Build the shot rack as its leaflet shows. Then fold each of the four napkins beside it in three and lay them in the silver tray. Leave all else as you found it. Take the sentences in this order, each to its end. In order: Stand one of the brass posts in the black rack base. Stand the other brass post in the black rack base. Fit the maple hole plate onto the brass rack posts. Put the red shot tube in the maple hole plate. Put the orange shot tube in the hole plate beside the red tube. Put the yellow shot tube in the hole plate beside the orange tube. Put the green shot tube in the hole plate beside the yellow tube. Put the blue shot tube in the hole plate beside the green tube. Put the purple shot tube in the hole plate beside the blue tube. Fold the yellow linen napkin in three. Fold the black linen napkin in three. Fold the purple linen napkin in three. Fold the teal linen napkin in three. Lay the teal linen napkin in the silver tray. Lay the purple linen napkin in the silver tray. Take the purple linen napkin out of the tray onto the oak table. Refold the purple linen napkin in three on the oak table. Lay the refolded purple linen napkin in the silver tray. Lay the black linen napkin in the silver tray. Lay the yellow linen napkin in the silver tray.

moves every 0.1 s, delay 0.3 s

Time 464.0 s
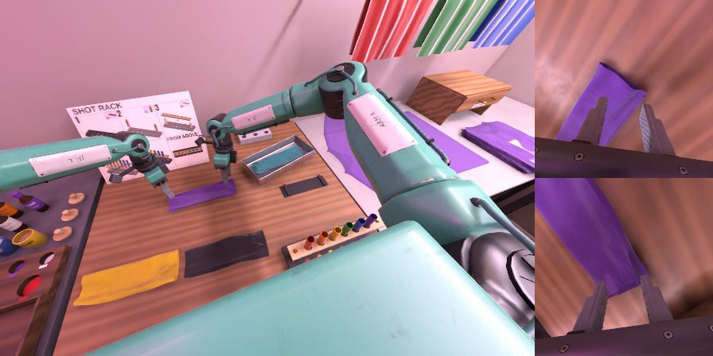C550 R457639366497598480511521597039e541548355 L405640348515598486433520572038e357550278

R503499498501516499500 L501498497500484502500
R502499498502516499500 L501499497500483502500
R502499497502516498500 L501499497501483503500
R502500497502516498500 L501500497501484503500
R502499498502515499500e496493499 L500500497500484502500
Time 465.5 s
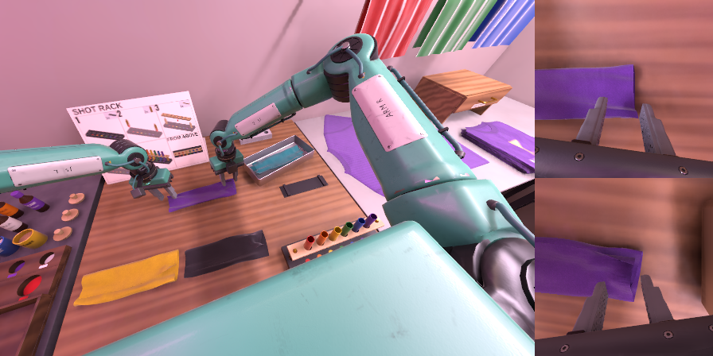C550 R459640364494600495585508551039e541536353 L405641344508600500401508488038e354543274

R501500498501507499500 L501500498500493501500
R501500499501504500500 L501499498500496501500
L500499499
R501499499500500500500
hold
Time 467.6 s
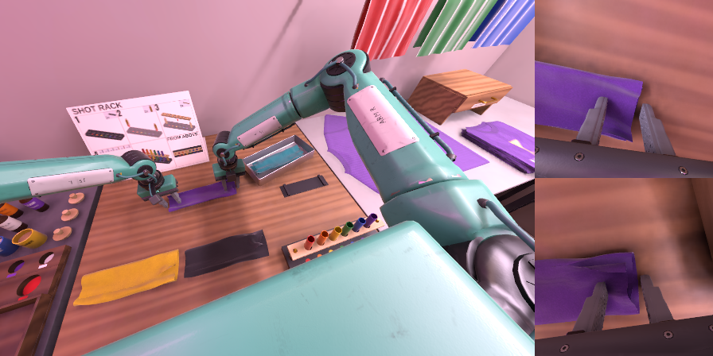C550 R460648363495600498594505533039e541543354 L406649343505600502406505467039e355547276

R500501499500500500497 L501501500501500499497
R499501499 L502501500501500499496
R498500498499500501497 L503501501500500499497
R498500498 L504501501500500499500
R498500498500500501497 L504501501501500499497
R498501498500500501500 L504501501
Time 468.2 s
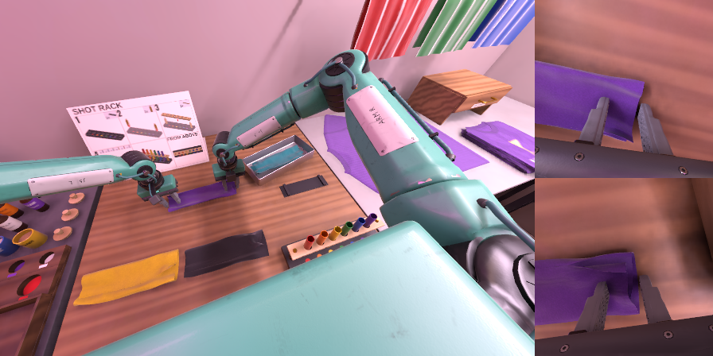C550 R460648363495600499594505533037e540543355 L406649343505600502406505467035e355548276

R498500498499500501497 L504501500501500499497
R498500498499500502500 L504501501501500498500
R498500499500500502497 L504501500501500498497
R498500499 L505501501
R498500499499500501497 L505501500501500498497
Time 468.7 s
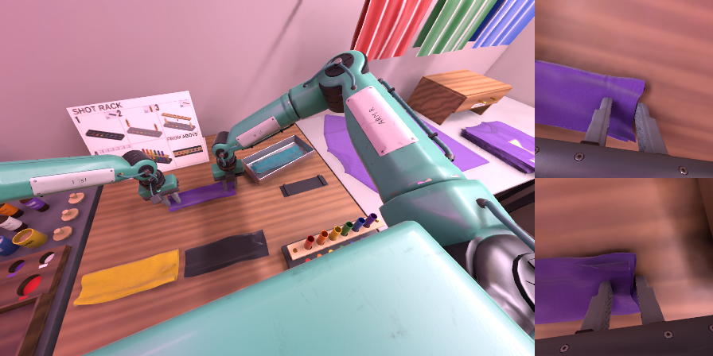C550 R459648363494600498594506532028e540543355 L407649344505600502406506467028e355548277

R498500499499500502500 L505501501
R499500499499500502497 L504502501501500498497
R499500499499500502500 L505502501501500497500
R499500498500500502497 L504501500501500497497
R498500498500500502500
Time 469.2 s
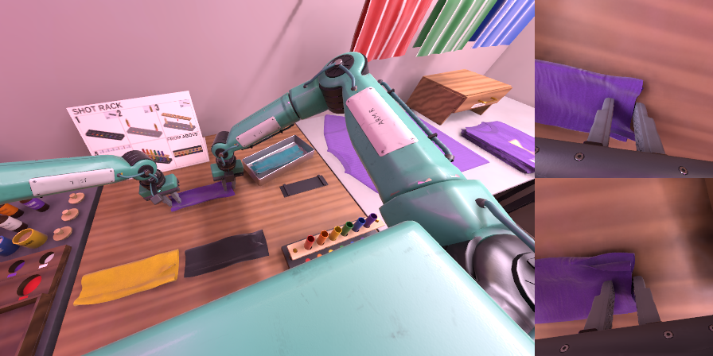C550 R457648363492600497594509532023e540544355 L408649344507600503406508467024e355548277

R498500499499500502497 L504501501501500498497
R498500499 L505501501
R499500499500500501497 L504501501501500498497
R498500499 L504501500
R499500499500500501497 L503501500500500499497
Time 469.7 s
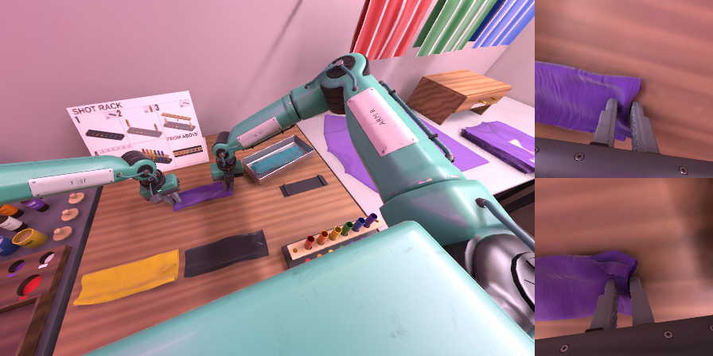C550 R456648362489599496594511532015e541545355 L409649344510599504406511468017e354549276

hold
R501500499500500500497 L502501500501500500497
hold
hold
hold
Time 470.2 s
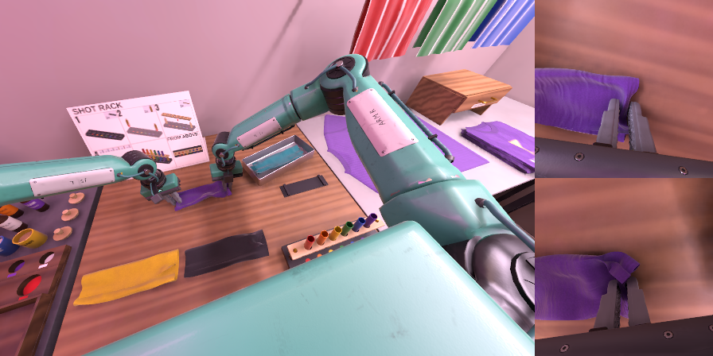C550 R456648362488599496594512532009e541545355 L409649345511599503406512468012e355550276

R502499500
L500500499
R501499500
hold
hold
hold
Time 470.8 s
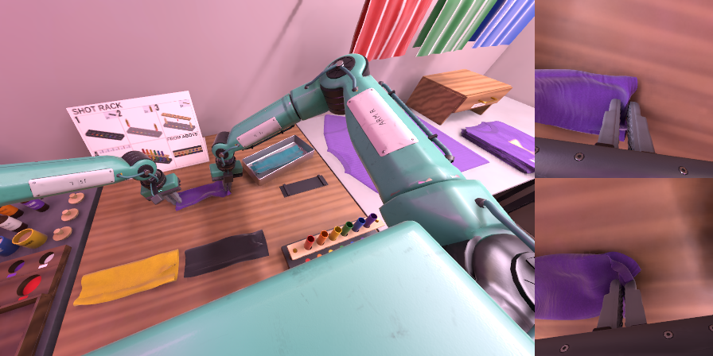C550 R456648362488599496594512532004e541545355 L410649345512599504406512468009e354550276

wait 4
R500498500 L501499500
R500496500 L501497500
R501494499 L500494499
R501492499 L500491499500499500497
R501490499 L501489499
R501490499 L501490499
R501490499 L501490499
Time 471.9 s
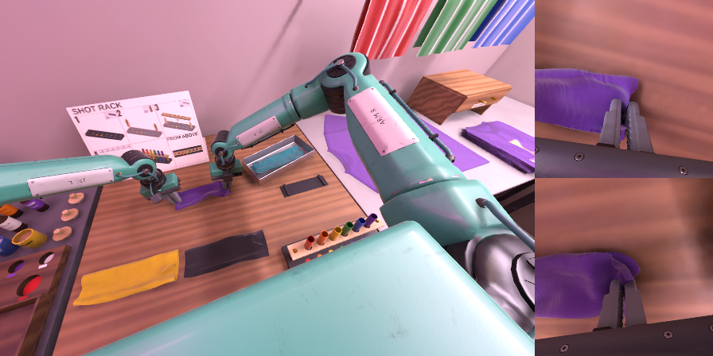C550 R456647362488599496594512532004e541544354 L410648344512599504406512468007e354549275

R501490500 L501491499
R501492500 L500492500500500500496
R501495499 L500494500
hold
L501499499500500500508
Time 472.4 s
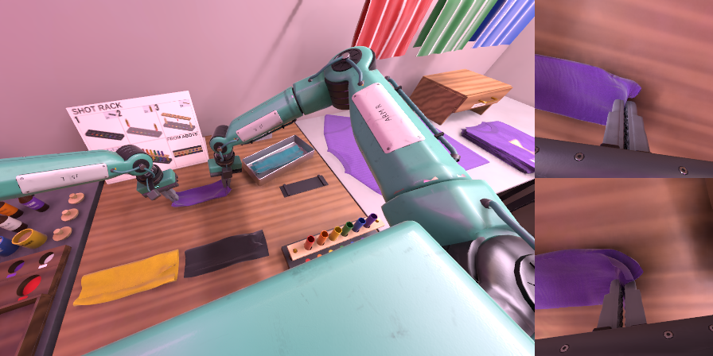C550 R456642362488599496594512532004e543541354 L410643344512599504406512467002e354547274

hold
hold
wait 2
R500497499 L501497499
R500495499 L501495499
R501492499 L501492499
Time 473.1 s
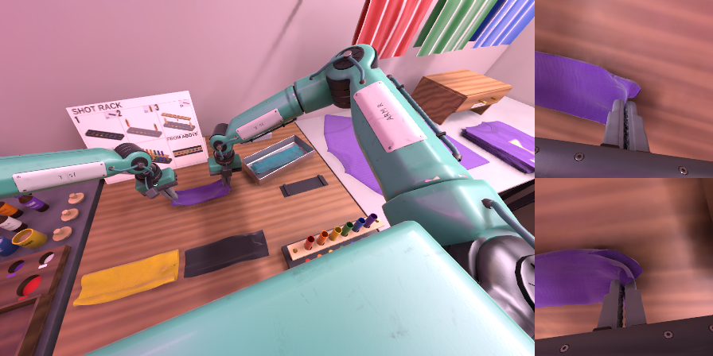C550 R456641362488599496594512532004e543540354 L410642345512599504406513467002e353546274

R502490499 L501490499
R501489500 L501489499
R501490500 L501490499
R501492499 L501491499
R501494499 L501493500
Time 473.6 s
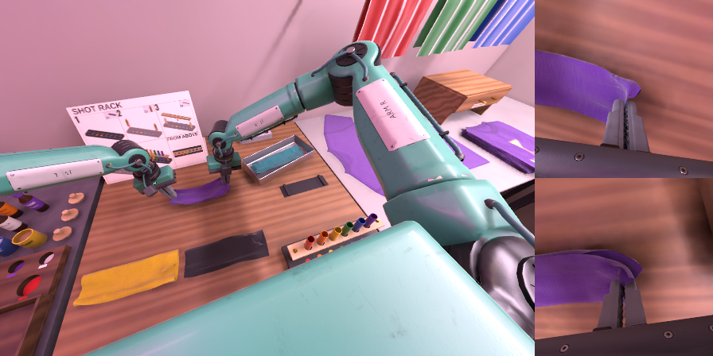C550 R456638362488599496594512532004e544539354 L410639344512599504406513467002e353545273

hold
L501499499
hold
R501499499
R501498499 L501498499
R501493500 L501494500e503494503
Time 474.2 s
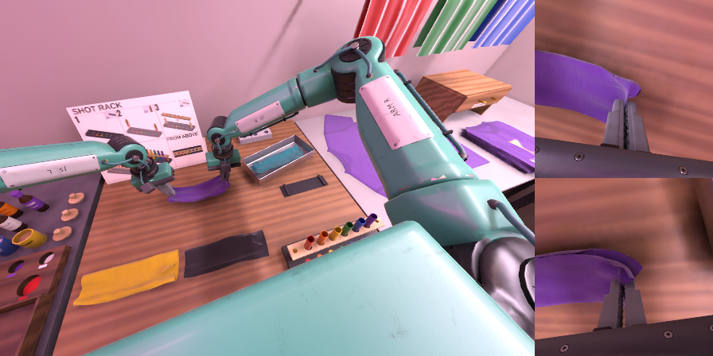C550 R456635362488599496594512532004e544537354 L410636345512599504406513467002e353543272

R502488500500499500500 L502488500e502492501
R504480501 L504479501
R505473502 L505473501
R507470504 L508470503
R511472507500499500500e512486497 L511472505500499500500
R517478512500498500500 L518478508500498500500
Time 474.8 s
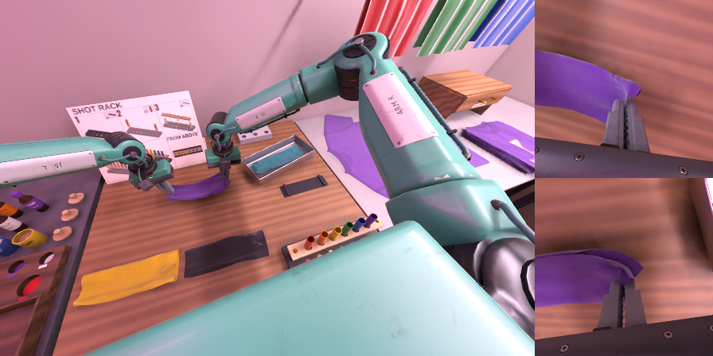C550 R456630362489599496594512533004e546535353 L410631345512599504406513467002e353540272

R522486515500497500500 L524485512500498501500
R526494517 L528493514500498501500
R527497518500498500500 L529497514500497500500
R527499518500497500500 L529499513500497500500
R526499518500497500500 L529499513500497500500
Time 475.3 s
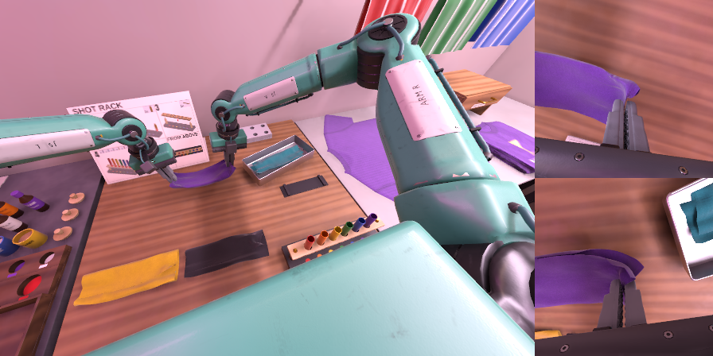C550 R463617367489599496593512535004e555529352 L418619349511599505407512465002e357534276

R527499518500497500500 L529499514500497500500e522500522
R527499518500497500500 L528499514e523499521
R527500518501498500500 L528499514501498500500
R526500518501498500500 L528499513501497500500
R526499517500497500500 L529499513500497499500
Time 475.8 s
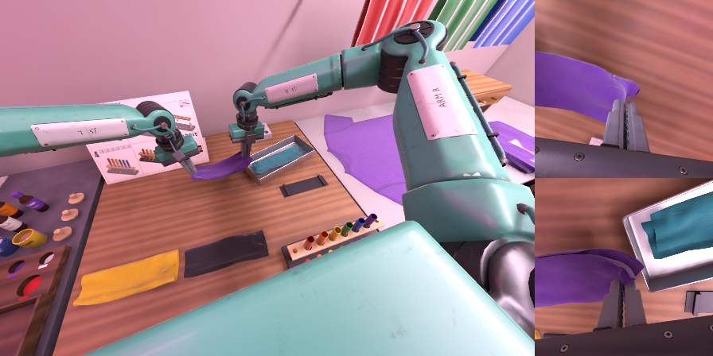C550 R478617377489599495591512540004e567531351 L434618356511599505409512460002e368534287

R526499517500497500500 L529499514500497499500
R526499518500497500500e512504498 L528499514500497500500
R525499518e510503498 L528499513501497500500
R525499517501498500500 L528499513501498500500
R526499517501497500500 L528499513501498500500
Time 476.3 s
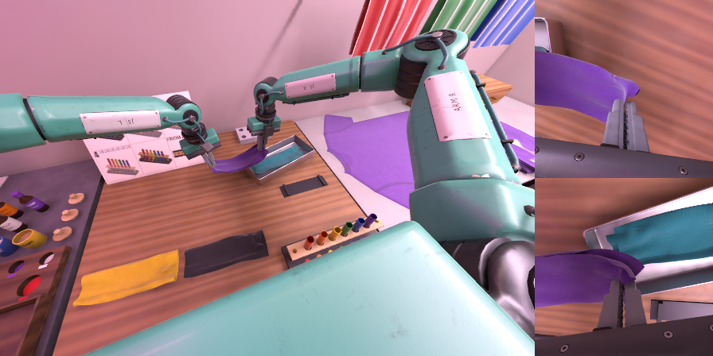C550 R493617387489599494589513544004e578534349 L449618364511599505411512456002e381534297

R526499518500497500500 L528499513500497500500
R525499518500497499500 L528499513500497500500
R525499518501498499500 L527499514500497500500
R525499517501498500500 L527499514501497500500
R526499517500497500500 L528499513501498500500
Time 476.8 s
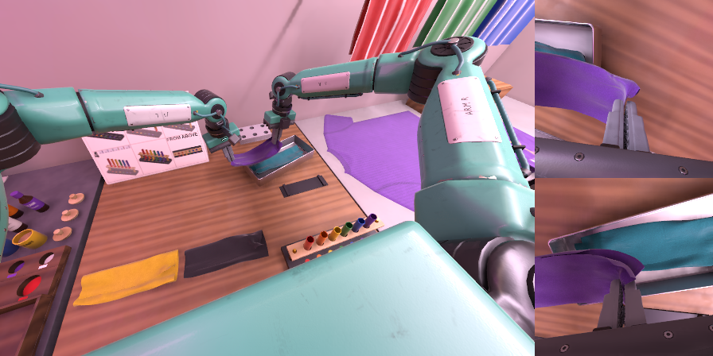C550 R507617397489599494586513549004e585536347 L465618372510599506413512451002e395536305

R525499517500497500500e502503500 L528499513501498500500
R525501517501497500500e502503500 L527501513501497500500
R523504516 L526504513500497499500
R518512512500499500500 L519512509
R510518507500499500500 L512519505501499500500
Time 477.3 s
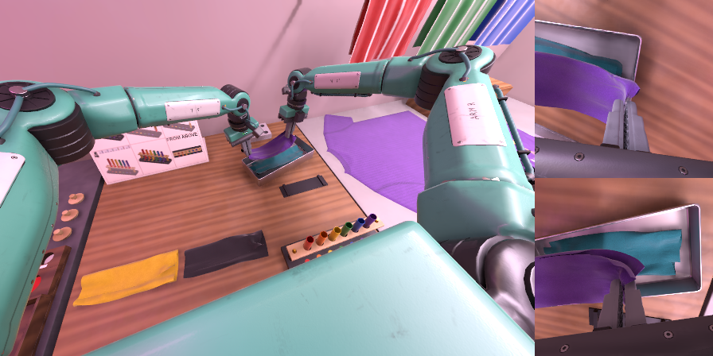C550 R521618407489599493584513553004e590538346 L480618379510599506416512447002e411540311

R504518502 L504518502
R500513499 L500513499
R499506498 L499506498
L499501498
hold
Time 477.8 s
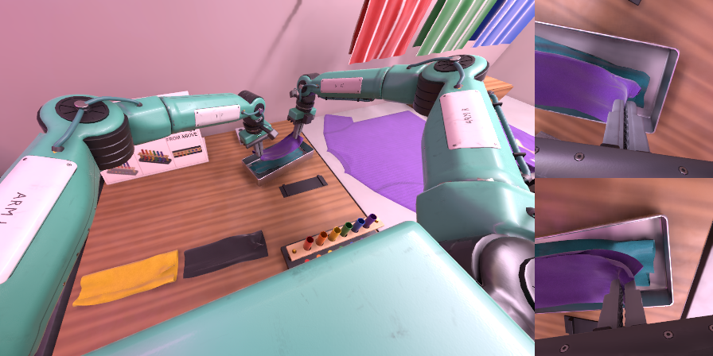C550 R530625412489599493582513555004e591543346 L490626384510599507418512445002e422546313

hold
hold
hold
R499498498
R498497498 L498499498
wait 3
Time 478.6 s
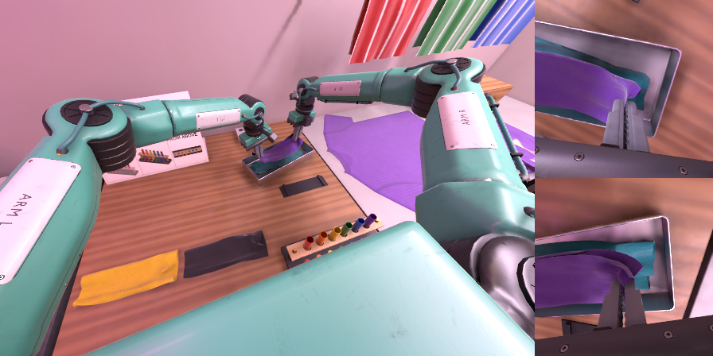C550 R530627412489599493582513555004e591544346 L489628384510599507418512445002e422547313

R500501498 L499501499
R500504498 L499503499
R499508499 L499507499
R499510499 L499510498
R500511499 L499512498
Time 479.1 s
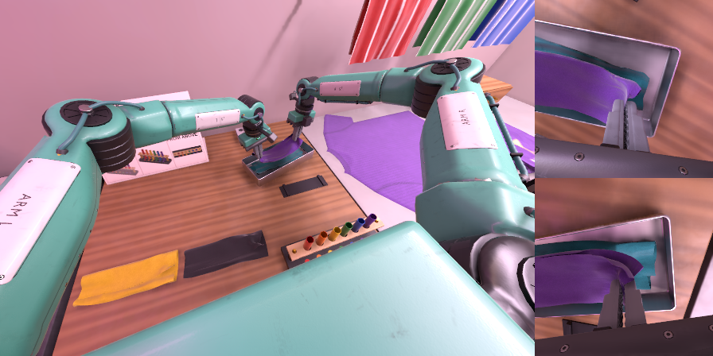C550 R529627412489599493582513555004e591544346 L489628384510599507418512445002e422548313

R502512500 L498512497
R503512501 L496511496
R503512501 L495511496
R503512501 L495512496
R503511501 L496512496
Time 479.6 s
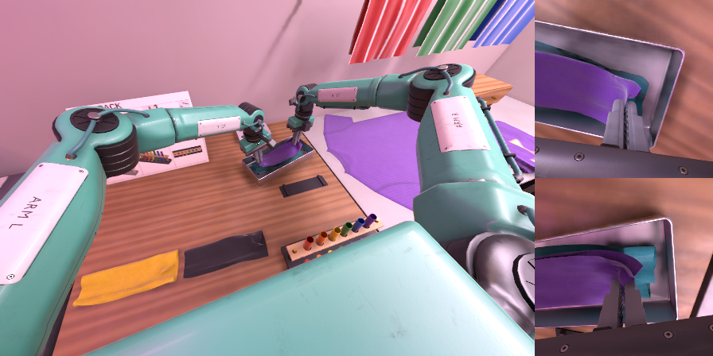C550 R530633413489599493582513555004e590547347 L489634384510599507418512445002e422551314

R503511501 L497511497
R503511501 L496510497
R503508501 L496508497
R503504501 L496505497
R503501500 L496502497
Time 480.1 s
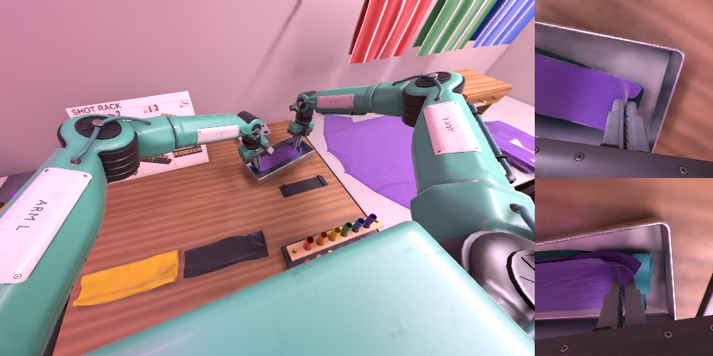C550 R531640414489599493582513555004e589551348 L487641383510599507418513445002e420554314

R503499500501500499500 L496500497499499501508
hold
hold
hold
hold
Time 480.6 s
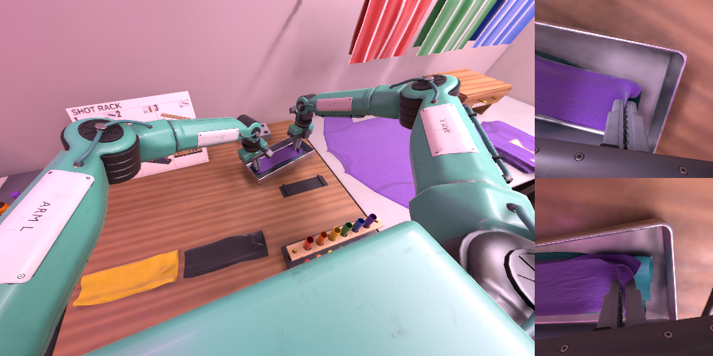C550 R531643414489599493582514556005e589552348 L487644382511599507418513444003e420556314

R502499500501500499519 L498499498500500501521
L499500499
R500499499501500499500 L500499499499500502500
R501498500501500498500 L498499497498500502500
R503498501502500498500 L495498496499500502500
R504498502502500498500 L494498495499500502500
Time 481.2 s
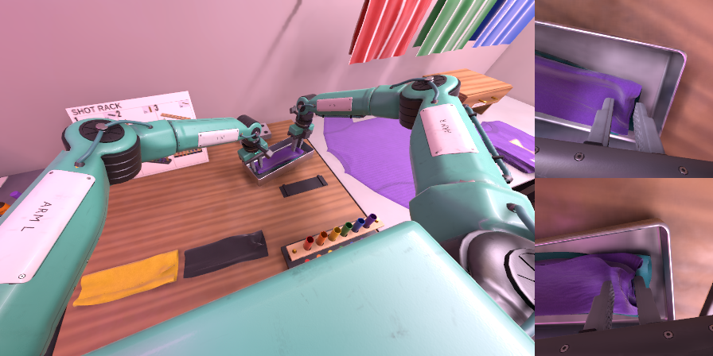C550 R532643414489599493582513556024e589552348 L487644382510599507418512444024e420556314

R504498502 L495498495
R504497502 L495497496
R503493501 L496493497
R502489500 L498489497
R500485498 L500486497e503492501
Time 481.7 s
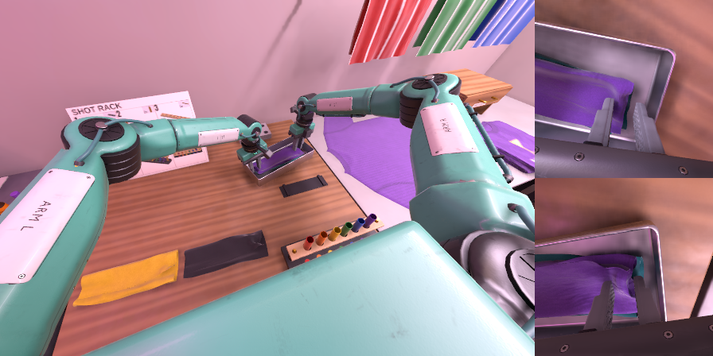C550 R534643415492600495582509556024e589552348 L485644381507600505418509444024e420556314

R499483498 L500483499
R498481498 L501481500
R497482497 L502482500
R497484496 L502484500
R497487496 L503487500
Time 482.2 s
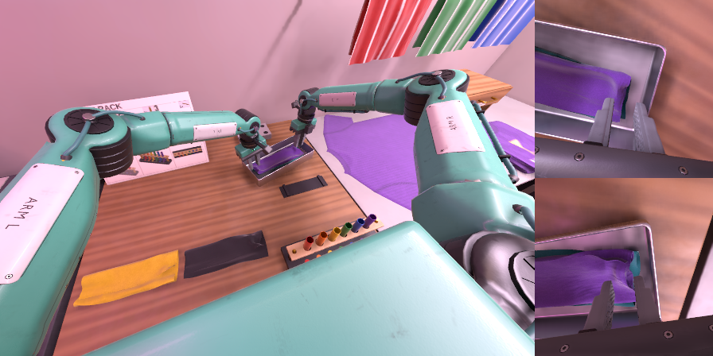C550 R534637416492600495582509556024e590549347 L484637381507600505418509444024e419551313

R498492498 L502492500
hold
hold
hold
R498494492500501499516e498495500 L498495493500501500515
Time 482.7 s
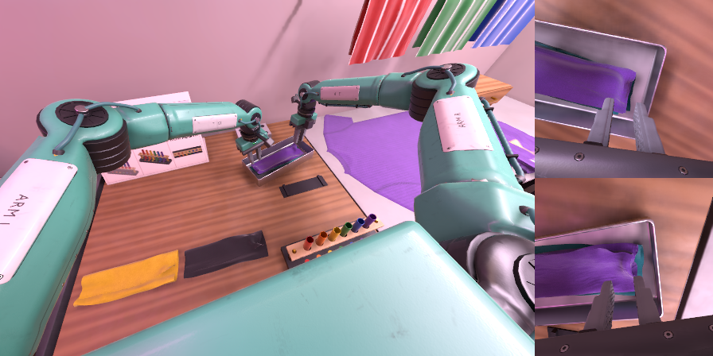C550 R533631415492600495582509556024e591546346 L485631381507600505418509444024e419548313

R495490484501502499500e502490498 L496492486500502501500
R491490474501502499500 L490491477499502501500
R488493465500503499500 L485494470499503501500
R486497459500503499500 L483497466500503500500
R484499458500503499500 L482500464500503500500
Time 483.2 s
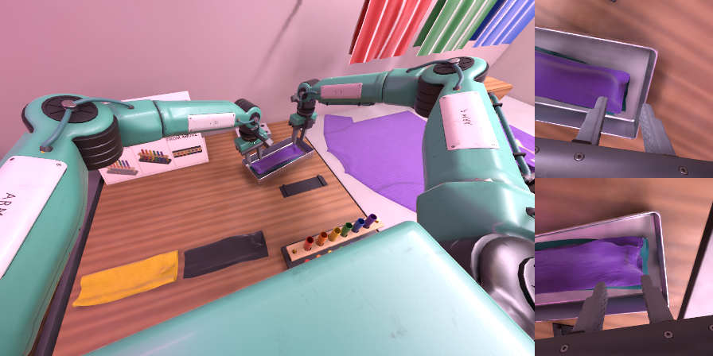C550 R532628411493600496583508554040e592543345 L484629378506600505416508446039e417545312

R484500457500504500500 L480501464499504500500
R484501456499504500500 L480501464499504500500
R484501457499503500500e506506498 L480501464499503501500
R484500458500503500500 L481501464500503500500
R485500457500503500500 L481501465500504500500
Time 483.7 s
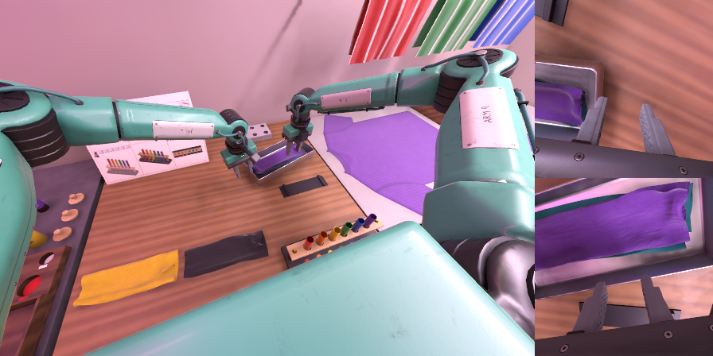C550 R523628390494600497587507549040e598539342 L474629360506600504413507451039e402538308

R484500457500503499500 L480501464499504500500e479491487
R483500457499504499500 L480501464499503500500
R483500457499504500500 L481501465500503500500
R484501457500503500500 L481501464500504501500
R485501457500503500500 L481501464499504501500
